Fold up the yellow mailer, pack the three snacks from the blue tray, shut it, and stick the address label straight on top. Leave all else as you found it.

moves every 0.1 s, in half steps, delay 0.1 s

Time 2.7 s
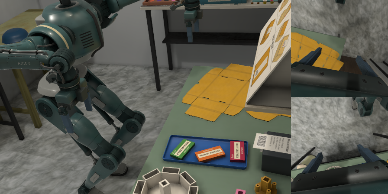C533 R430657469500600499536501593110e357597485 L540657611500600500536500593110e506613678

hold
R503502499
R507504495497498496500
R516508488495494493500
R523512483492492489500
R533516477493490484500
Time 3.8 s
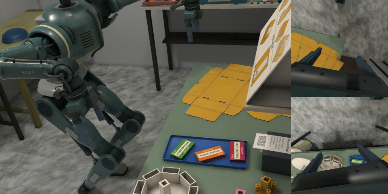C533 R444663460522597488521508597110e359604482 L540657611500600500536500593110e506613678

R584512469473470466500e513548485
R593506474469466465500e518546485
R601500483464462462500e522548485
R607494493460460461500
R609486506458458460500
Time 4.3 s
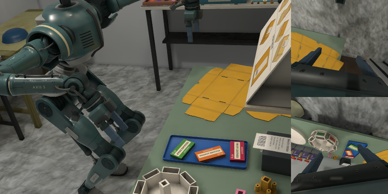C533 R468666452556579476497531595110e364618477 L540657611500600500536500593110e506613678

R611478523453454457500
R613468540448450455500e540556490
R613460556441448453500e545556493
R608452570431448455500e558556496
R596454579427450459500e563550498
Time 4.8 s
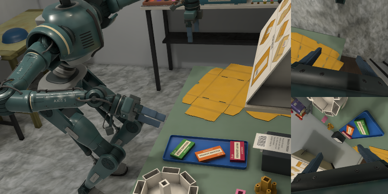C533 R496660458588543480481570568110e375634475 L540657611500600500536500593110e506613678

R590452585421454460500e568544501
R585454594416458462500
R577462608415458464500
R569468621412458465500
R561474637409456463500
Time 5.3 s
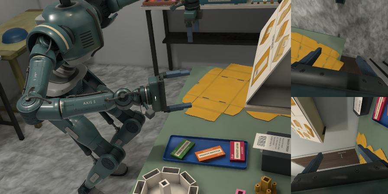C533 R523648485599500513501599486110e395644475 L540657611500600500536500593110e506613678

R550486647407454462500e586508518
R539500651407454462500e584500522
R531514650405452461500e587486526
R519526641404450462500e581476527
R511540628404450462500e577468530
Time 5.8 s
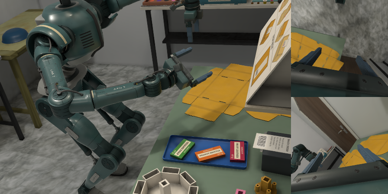C533 R537646525581499559553545428110e419644481 L540657611500600500536500593110e506613678

R504550608406450463500e574462532
R501556588408450467500e567460535
R501558564409450470500
R503558540410450472500
R505554519412454476500
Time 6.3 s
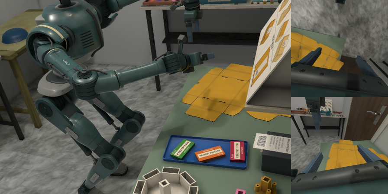C533 R538660553551541575585464462110e439634490 L540657611500600500536500593110e506613678

R508546498416458478500
R513532482420460483500
R515520469424464485500e535460540
R517508461429468488500
R519498458434474491500
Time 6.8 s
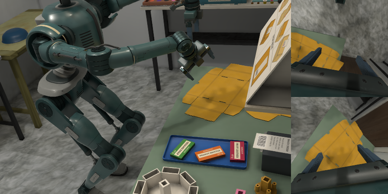C533 R541670552537583543576447537110e452621502 L540657611500600500536500593110e506613678

R520490456440478492500
R519482458447480493500
R515478460453484494500e512476527
R514476467461488496500e508484523
R511478472469492499500
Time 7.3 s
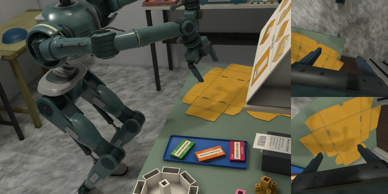C533 R546667540538592502561474575110e457611511 L540657611500600500536500593110e506613678

R509480480476494498500
R507486488485496498500
R503494495491498500500
R501498498
hold
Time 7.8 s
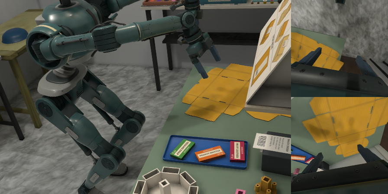C533 R548663535539591485556489582110e458607515 L540657611500600500536500593110e506613678

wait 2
L503500499499500497500
L511500497498500495500
L522502494499498490500
L531502490497498485500
L540500486495498481500
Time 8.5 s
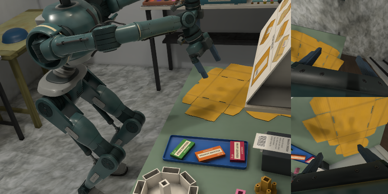C533 R548662535539591485556489582110e458607515 L542657610504600499536500593110e506613677

L550498484495496476500
L560496483493496471500
L566492480494500467500
L574486478492500461500
L581476474492502457500
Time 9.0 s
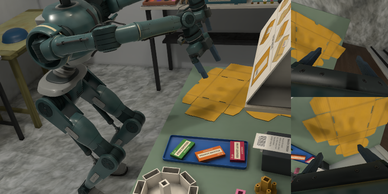C533 R548662535539591485556489582110e458607515 L557656606528596494533496594110e506614675

L583468471492504452500
L585458467493508448500
L584446465494512446500
L577436461495516444500
L569426454497520441500
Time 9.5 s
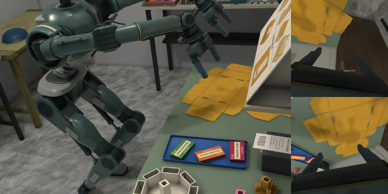C533 R548662535539591485556489582110e458607515 L580646598567573485535487593110e507614672

L559420448498524439500
L543416439502528439500e502498485
L526416432506532439500e502498485
L510418425511538440500e503502483
L493428418515542440500e502506485
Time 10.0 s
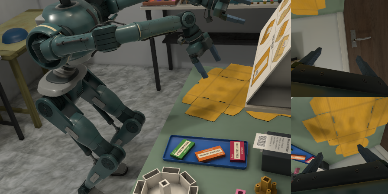C533 R548662535539591485556489582110e458607515 L594625582590527465543464583110e508614667

L476440416521544443500e503506483
L459456413526546446500e502500480
L447478415531546449500e501502482
L439498417536546452500e502504480
L435518424542546455500e504508481
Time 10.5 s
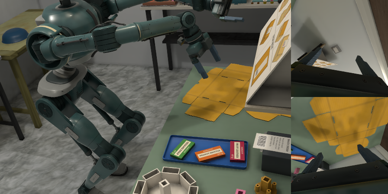C533 R548663535539591485556489582110e458608515 L586611559572494431543425551110e509615662

L436540434547544457500e501506482
L440558448549540461500e501504482
L448574462554536466500e500504484
L455578477556534470500e502508485
L470588497560528471500e501504487
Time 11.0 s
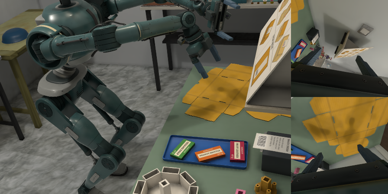C533 R548662535539591485556489582110e458607515 L570623542539510408518402497110e509616657

L481588513559522473500e500500488
L493584524558518478500e499504490
L506576538556512481500e500500488
L516570550556506481500e498502495
L523560557553502484500e499502493
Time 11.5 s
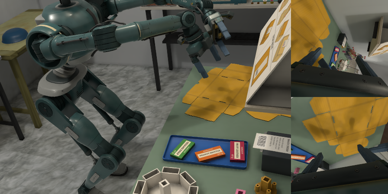C533 R548662535540591485556489582110e458607515 L566646546528552420490418443110e509617654

L528548561550498484500e499500493
L531542563546496487500e498504495
L531532563542494487500e499498493
L529522562538492489500e498498495
L527514559533490491500e501500494
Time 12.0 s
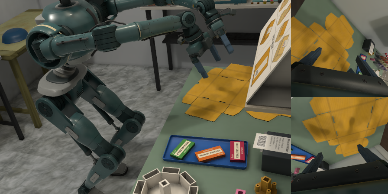C533 R548663535539591485556489582110e458607515 L573660563538578451482454413110e509617652

L524508552528492491500e501504498
L519508543525492491500e499504497
L516504537520492493500e500498496
L514500528515494494500e499498497
L509498521511496497500e500498496
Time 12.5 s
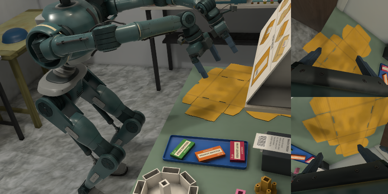C533 R548663535539591485556489582110e458607515 L579662577548585476487480403110e509618651

L503500511e501502498
L501500503e501500498
hold
hold
hold
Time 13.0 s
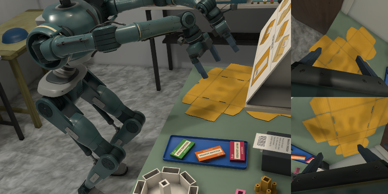C533 R548663535539591485556489582110e458608515 L581662580549585481489485402110e509617651

hold
hold
R498500499503502499460 L500500500500498500460
R498500499503502499460 L501500498500498500460
R500500500500500500460 L501500498500500500460
R500502500500500500460 L498502499500500500460
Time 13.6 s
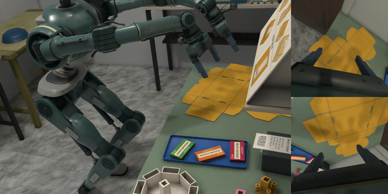C533 R548662535540591486557488581100e458608514 L581662580550585482490485402101e509617651

R500500500500500500460 L499502502500500500460
R500500500500500500460 L500500500500500500460
R500500500500500500460 L500500500500500500460
R500500500500500500460 L500500500500500500460
R500500500500500500460 L500500500500500500460
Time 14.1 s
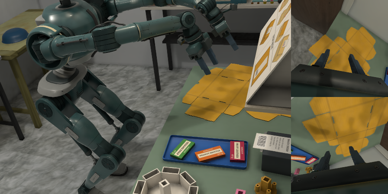C533 R548662535540591486557488582060e458608514 L581662580550585482490485402061e509617651

R500500500500500500460 L500500500500500500460
R500500500500500500463 L500500500500500500462
hold
hold
hold
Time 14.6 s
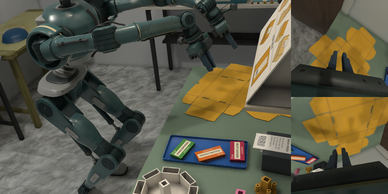C533 R548662535540591486557488582010e458608514 L581662580550585482490485402011e509617651

hold
hold
R500504500 L500504500
R500514500e501514498 L500514500e500516500
R500530500e501530498 L500528500e500530500
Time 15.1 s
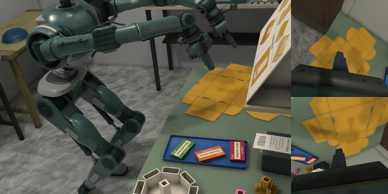C533 R548663535540591486557488582000e458608514 L580662580550585482489485402000e509618651

R500544500e500540500 L500542500e500540500
R500552500e500546500 L500552500e500546500
R500548500e500546500 L500550500e500546500
R500544500e500544500 L500544500e500544500
R500542500e500542500 L500540500e500542500
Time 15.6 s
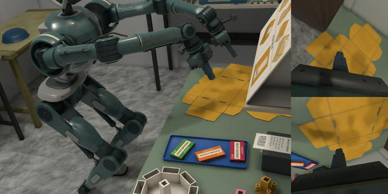C533 R548675535540591486557488582000e458619514 L580675580549585482490485402000e509629651

R500542500e500542500 L500540500e500542500
R500540500e500542500 L500540500e500540500
R500542500e500542500 L500542500e500542500
R500538500e500540500 L500538500e500542500
R500528500e500534500 L500528500e500536500
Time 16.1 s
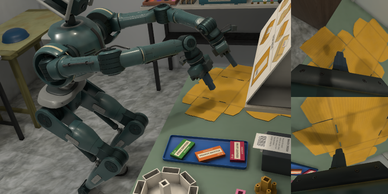C533 R548687535540591486557488582000e458631514 L580686580550585482489485402000e509640651

R500512500e500520500 L500514500e500520500
Re498508499
hold
hold
hold
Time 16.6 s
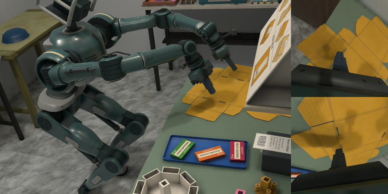C533 R548690535540591486557488582000e458636514 L580690580550585482490485402000e509646651

R503528499 L503526499500502500500
R504552497 L505550498
R504548497 L504548500501502498500
R502528501 L500528500
L500514500500500500500
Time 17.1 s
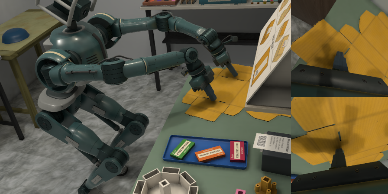C533 R549698534540591486557488582000e459639514 L581698580550585481488485402000e509649650

R500504500
hold
R500502500
hold
R500506500
R501508498
hold
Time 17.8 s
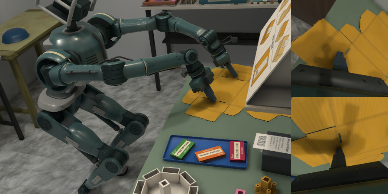C533 R549700535540591485557488582000e459640514 L581698580550585481488485402000e509650650

hold
R491508500 L485506503
R479508500 L468508507501500503500
R465508501499500502500 L450508511502500505500
R454510500 L438508513503500506500
R450510499 L430510514503502506500
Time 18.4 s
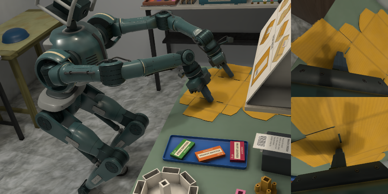C533 R545700535540590485556488582000e457639510 L575698581550585481488485402000e509649656

R450510499 L430510514502502508500
R452510500 L429510515502500508500e498488533
R451510502 L427510516504500509500
R451510502e476484477 L428510514504500509500
R452510500e476488477 L430510514
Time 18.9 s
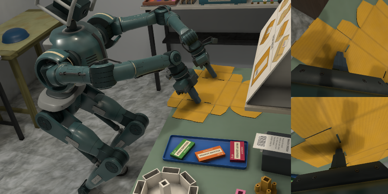C533 R532700535541590485556488582000e450636502 L557698585545587483488487402000e509646666

R449510501e478492478 L429510513503500506500
R451510502 L430510514504502509500
R458510502 L444510510
R467510502 L462510506502500505500
R479510500 L479510504
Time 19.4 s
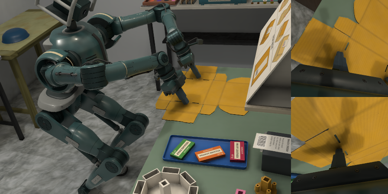C533 R520699536541590485556488582000e444632496 L540698588541590484488488401000e508645671

hold
hold
hold
R495510497 L492508502
R492508498 L487508502
R490508497 L486508501
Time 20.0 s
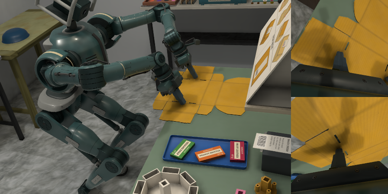C533 R517699536541590485556488582000e442632495 L537698588541590484488488401000e508645672

R491508495 L488508500
hold
hold
hold
R497494498501502503540 L497488501501500503540
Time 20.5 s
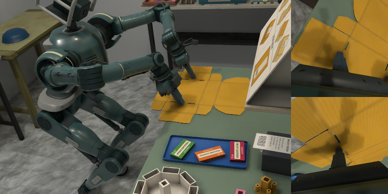C533 R516699536541590485556488582000e442632495 L535699588541590484488488401000e508645672

R496480500499500502540 L502470501499500502540
R492480514497496498540 L524460498486498501540
R485492526495492497540 L547466494472498505540
R482500531492490498540 L557472493467498506540
R481500533492490498540 L558470491465496505540
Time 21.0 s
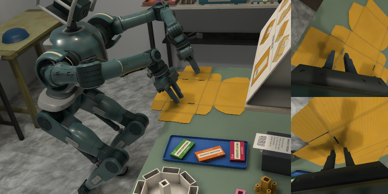C533 R514696540542590484553490584031e441630495 L542691587538588472490474404034e507644675

R481500533493490496539 L558470491466496504540
R482500531493490496500 L557472493466498504540e494514522
R482500531493490496500 L558470494466498504540e496512516
R482500531493490496500 L558470494466496504535
R481502530492490498500 L555476492465496505500
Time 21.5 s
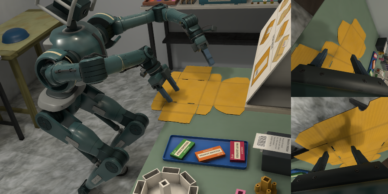C533 R509696549547587482544495590074e444627499 L558682585536576446494444417079e505649682

R481500533492490498500 L553480491466498504500
R481500533493490496500 L553488491466498504500
R482504531493492496500 L550492489466496504500
R490516517497494498500 L550498489465496505500
R497528505 L549502491466498504500
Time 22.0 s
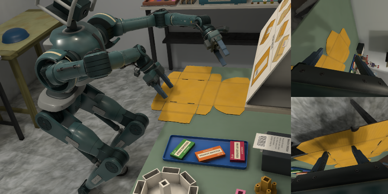C533 R504697557551584480536500593074e447626504 L572678582534556425500420440100e505656681

R501530498 L549506491466498504500
R503524499 L544508490468496505500
R503516499 L528506495480496503500
hold
L500498500
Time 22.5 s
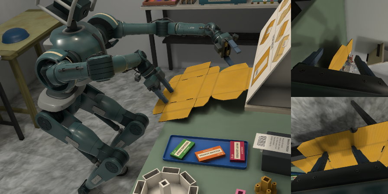C533 R504703557551584481535500593074e449629504 L583679581535537414504407462100e506667675

hold
hold
hold
L521504496486500501500
L539508488472498505500
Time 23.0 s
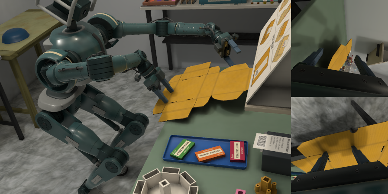C533 R504702557551584481535500594074e449629504 L583679581535535413504407464100e506667675

L535522467472498505500
L521524445478498502500
L505520438
L490512440
L487506442
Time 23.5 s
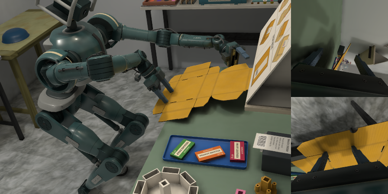C533 R504703557551584481536500593074e449629504 L589684569535520408507402481100e506675659

R500498500 L487506445
R500478500 L491502467
R505458498
R535466487499500497500e494482503 L500500500
R567484475497502496500
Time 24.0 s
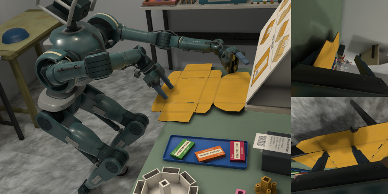C533 R506697557551584481535500594074e448627504 L587685560535520409507402481100e506675653

R581496470497500496500
R578500471
R553510479499500497500
R523522492
R505526498
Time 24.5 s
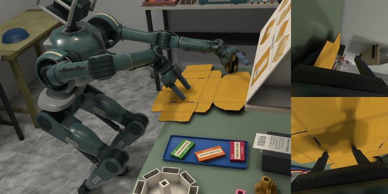C533 R523697550553582479536500593074e450629506 L587685560535520409507402481100e506675653

R503524499
R500522500
hold
hold
L488482505490512497500
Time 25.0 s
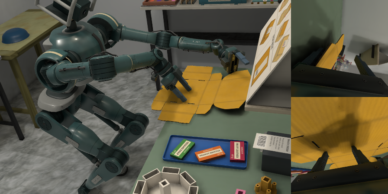C533 R524699550554581479536500593074e451630506 L587685560535520409507402481101e506676653

L475462509482522492500
L468458512482526487500
L465460513484528484500
L460466514489530482500
L455474514495530481500
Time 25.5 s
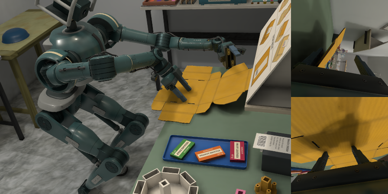C533 R524699550554581479535500594074e451630506 L579675562516502401493400496101e505678653

L455480514497528480500
L455488514501528478500
L453492515504526477500
L453494515504524477500
L453498515503524474500
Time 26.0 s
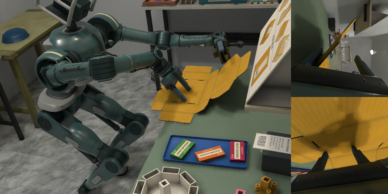C533 R524699550554581479535500594074e451630506 L566670567490501401470404502101e505677656

L453500515502522471500
L454504516502518471500
L454506516502516471500
L456508517501516470500
L458510518501516469500
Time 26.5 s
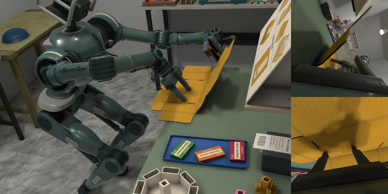C533 R524699550554581479535500594074e451630506 L553670571473509404445417508101e505678662

L460516519501516469500
L460518519499516469500
L462520518497514469500
L464524519499514469500
L468526521499516469500
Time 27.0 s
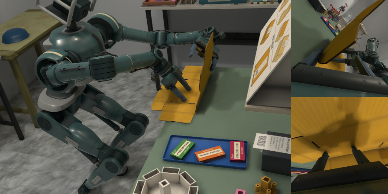C533 R524699550554581479535500594074e451630506 L542674576464518408423439518101e503681669

L468528521498518471500
L470534520498516471500
L474540518498516471500
L479540518496514470500
L481538514498512471500
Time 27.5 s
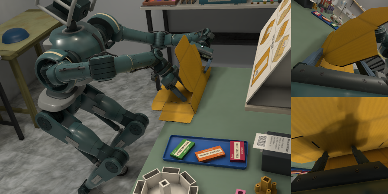C533 R524699550555581479535500594074e451630506 L534681581458525413413463531101e500685674

L489528508498506483500
L502512501501502494500
L519502495509498489500
L535496487514496478500
L548500483515498474500
